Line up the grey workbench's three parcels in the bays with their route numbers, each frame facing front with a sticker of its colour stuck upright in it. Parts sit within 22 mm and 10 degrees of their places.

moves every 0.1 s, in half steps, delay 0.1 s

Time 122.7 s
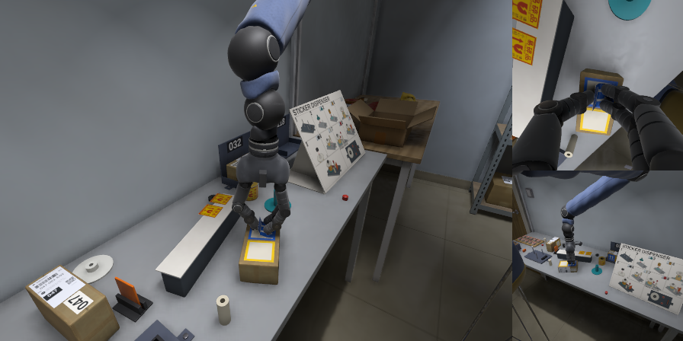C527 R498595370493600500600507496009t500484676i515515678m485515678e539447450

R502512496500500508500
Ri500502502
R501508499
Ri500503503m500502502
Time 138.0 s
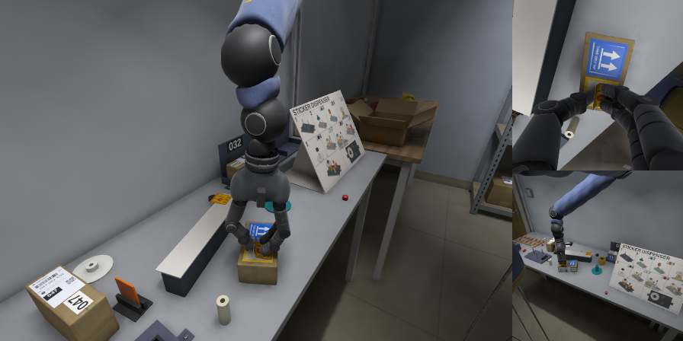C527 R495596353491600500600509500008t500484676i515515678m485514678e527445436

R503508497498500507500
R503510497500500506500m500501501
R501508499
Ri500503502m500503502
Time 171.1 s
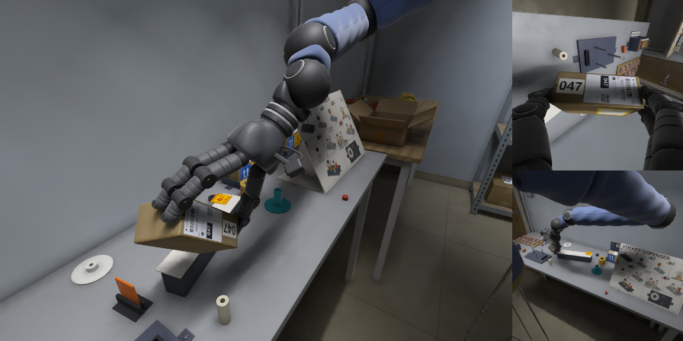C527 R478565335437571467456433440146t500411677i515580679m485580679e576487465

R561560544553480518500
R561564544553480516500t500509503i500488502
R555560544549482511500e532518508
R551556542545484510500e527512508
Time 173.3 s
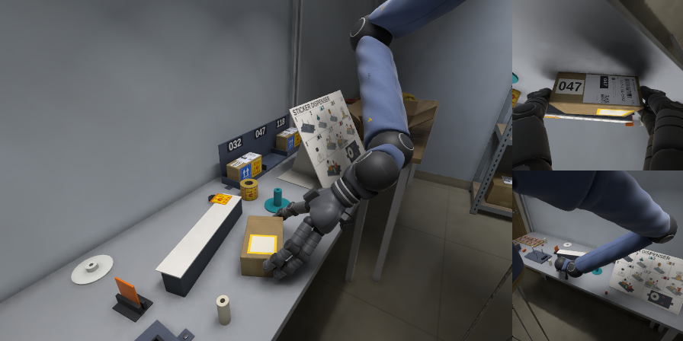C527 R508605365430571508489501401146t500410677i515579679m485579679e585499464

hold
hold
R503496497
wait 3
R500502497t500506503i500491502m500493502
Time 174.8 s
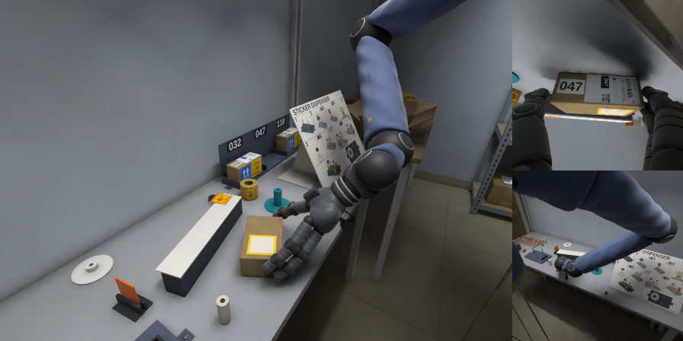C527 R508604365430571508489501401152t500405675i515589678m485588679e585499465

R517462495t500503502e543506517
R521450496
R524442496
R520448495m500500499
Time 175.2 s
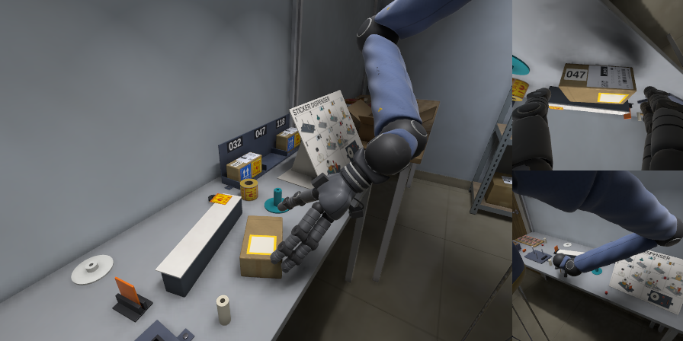C527 R512595364430571508490501401152t500407677i515591678m485591679e591499467

R516462496t500501500
R510478496
hold
hold
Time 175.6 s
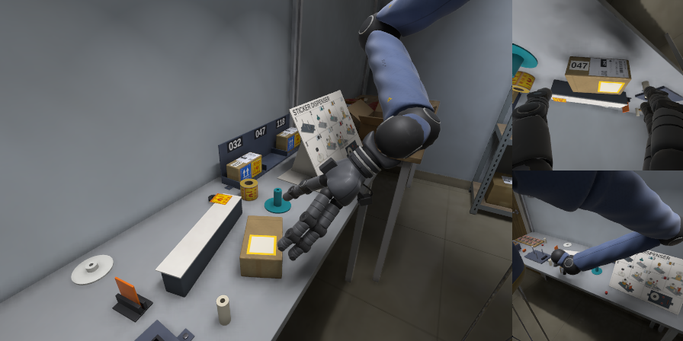C527 R515588364430571508490501401152t500408677i515591678m485590678e593497469

hold
R497494500503496497500t500504500i500496500m500495501
R491490503503494494500t500512500i500488500m500487501
R491490505504494493500m500488500
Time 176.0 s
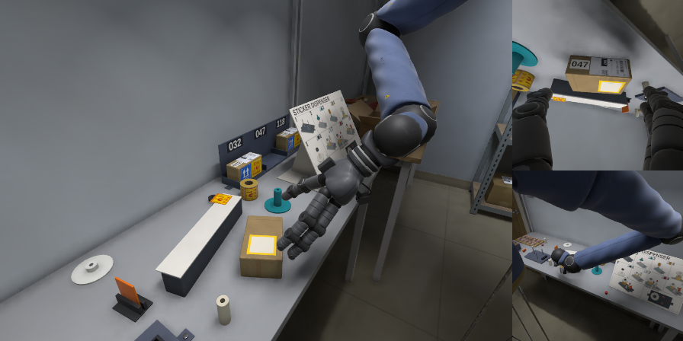C527 R513588365431572508491502400152t500411677i515588679m485588678e593496469

R493490504505492490500t500510499i500490499m500490499e516456526
R493490504505490490500t500507499i500491499m500490499e511456523
R494490511505490490500t500506500i500490500m500489500e508462517
R494492511503492489500t500506500i500489500m500488500e500470511
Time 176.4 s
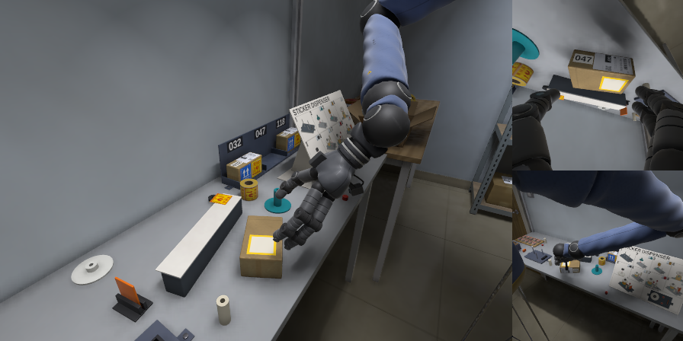C527 R511586366434575506497506400127t500424677i515574678m485573678e594488473

R493490510505492487500t500507500i500488500m500488500e486474505
R491490511506492489500t500507500i500489500m500488500e476472501
R490492510506492489500t500508500i500489500m500488500e469470499
R488492511506492489500t500508500i500488500m500488500e468470498
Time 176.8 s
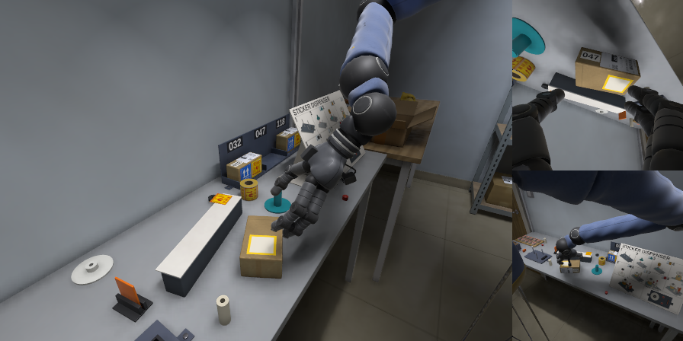C527 R509584369439579505504509401105t500432677i515560678m485559678e592482475

R480488516507486485500t500509500i500489500m500488500e459458495
R467482526512478475500t500509500i500488500m500488500
R457478536514472468500t500509500i500490500m500495500
R449480542514464462500t500509500i500495500m500495500
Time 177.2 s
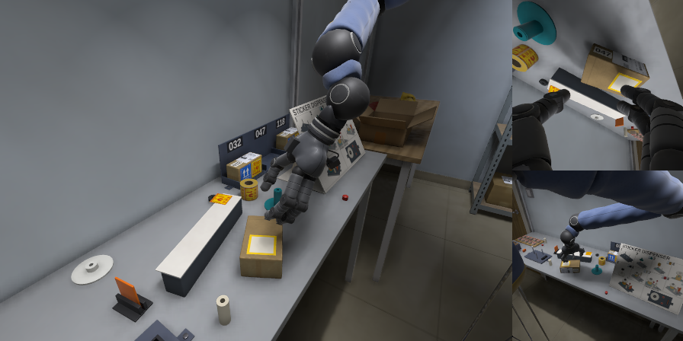C527 R503582374450586503519514403082t500442677i515547678m485545678e582474474

R444482545512458458500t500509500i500496500
R441486548510456458500t500511500
R438492548505454459500t500502500i500495500m500497500e440450474
R438500548501452460500t500502500i500499500m500499500e434462466
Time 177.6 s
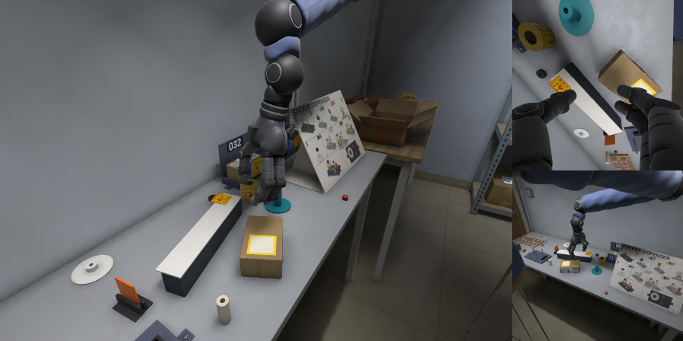C527 R492580385477597498552510415066t500453677i515542678m485542678e571461471

R439506546500452462500t500502500i500498500m500498500e421462454
R439514546495452463500t500508499i500496499m500495499e412472442
R438518545491452464500t500501500i500500499m500499500e406482430
R444524542490456466500t500502500i500501500m500502500e406490418
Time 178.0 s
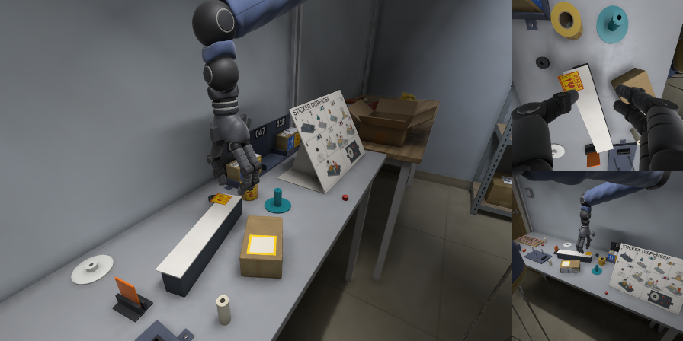C527 R479583396508599491579488440059t500457676i515539678m485539678e555452462

R451526538489460471500e408498411
R462522527492470480500m500502500e419496417
R475514518493480487500i500501500e442502436
R490504510497490494500e468506464
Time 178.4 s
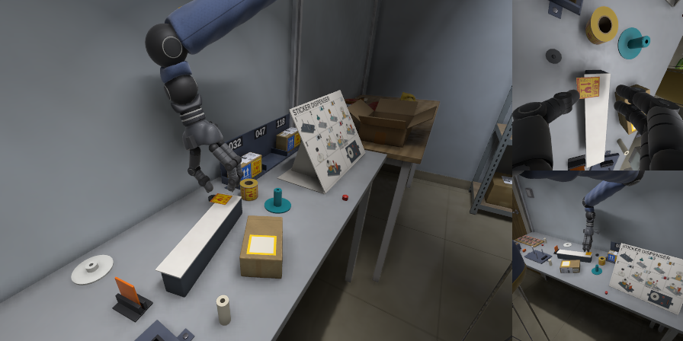C527 R470588404530595487588467465061t500457677i515541678m485541678e535450445

R500500503e483506483
hold
hold
hold
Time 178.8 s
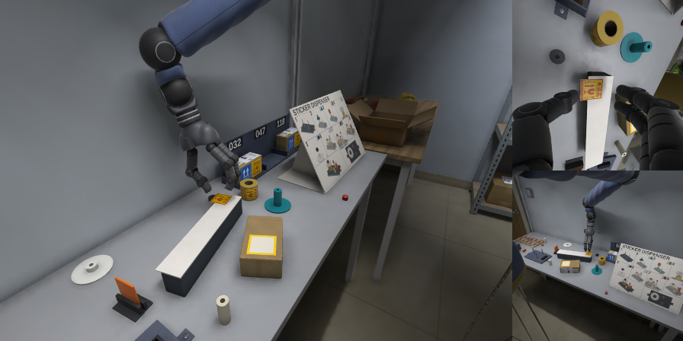C527 R469589405532594488588466468061t500457677i515541678m485541678e532450441

hold
R503518497
R503538497
R506544497
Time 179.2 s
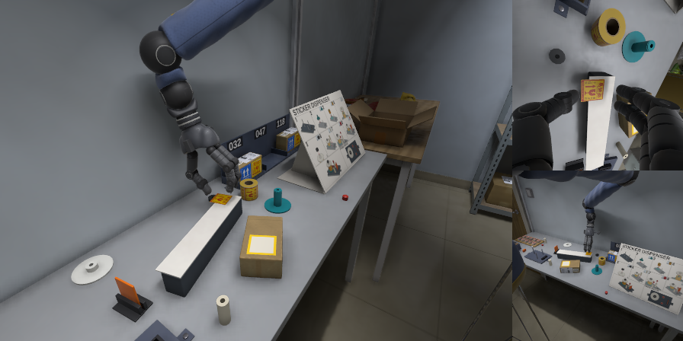C527 R469592405532594488588466468061t500457677i515541678m485541678e531451440

R507534496
R516516493
R521498491
hold
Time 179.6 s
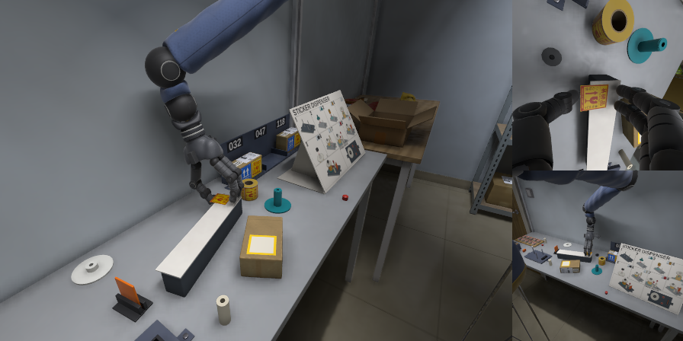C527 R471598404532594488588466468061t500457677i515541678m485541678e531456439

R507494496
hold
hold
R497496500t500504500i500496500m500496500
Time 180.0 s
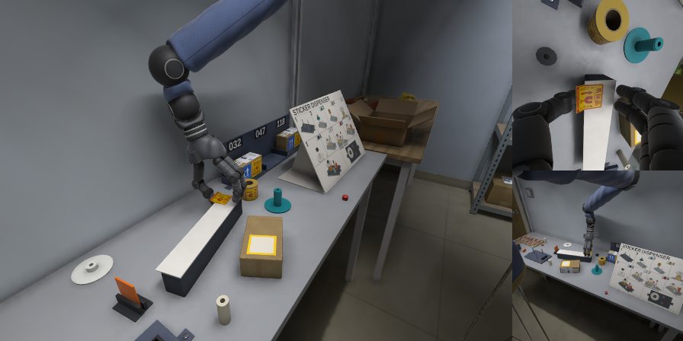C527 R472598404532594488588466468061t500457677i515541678m485541678e533456441

R493494501t500505500i500495500m500495500
R494494500t500505500i500495500
R497494500t500505500i500495500m500495500
R497494500t500505500i500495500m500495500
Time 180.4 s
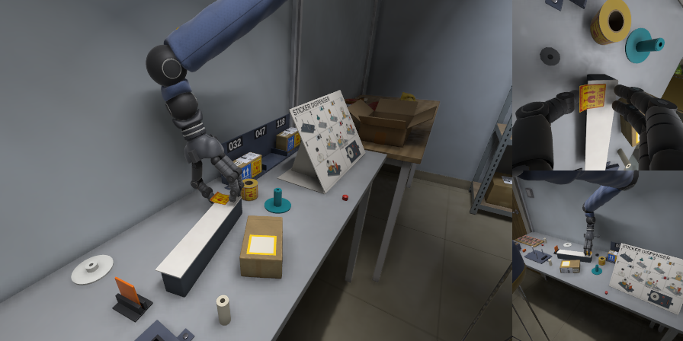C527 R471597404532594488588466468053t500462677i515537678m485537678e532456440

R496496498t500505500i500495500m500495500
R496496498t500505500i500495500m500495500
R497494500t500505500i500495500m500495500
R497494500t500505500i500495500m500495500
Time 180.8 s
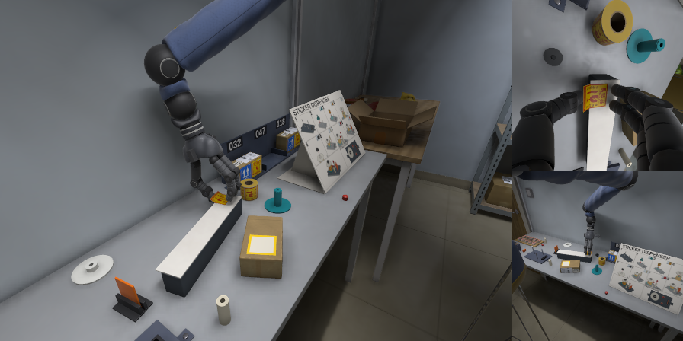C527 R470597405532594488588466467041t500468677i515531678m485531678e531456440

R497496497t500505500i500495500m500495500
R497496497t500505500i500495500m500495500
R497494500t500505500i500495500m500495500
R496494501t500505500i500495500m500495500
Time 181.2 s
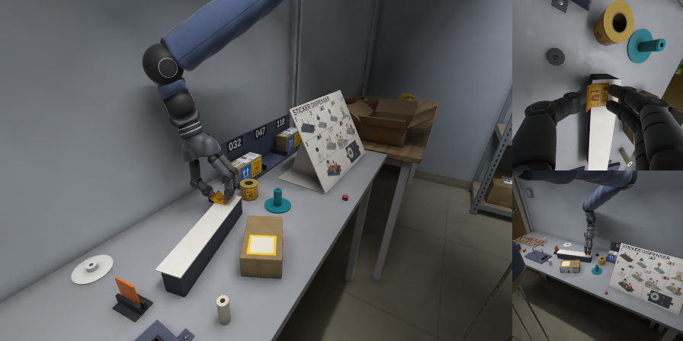C527 R469597405532594488588466468029t500474677i515526678m485526678e531456439

Rt500505500i500495500m500495500
R496496498t500505500i500495500m500495500
R496494498t500505500i500495500m500495500
R497496500t500505500i500495500m500495500
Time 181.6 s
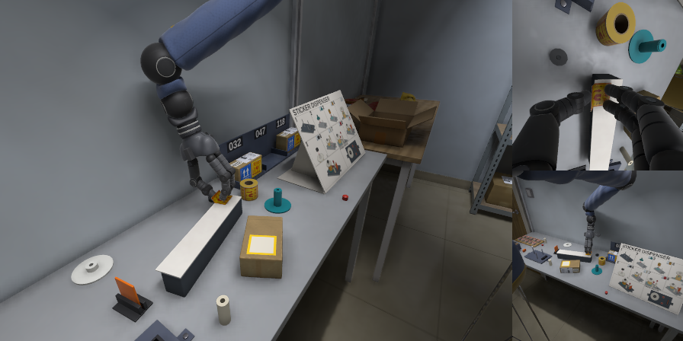C527 R468596405532594488588466468018t500479677i515520678m485520678e530455438

R497498500t500505500i500495500m500495500
R497500500t500505500i500495500m500495500
Rt500505500i500495500m500495500
R499498499t500505500i500495500m500495500
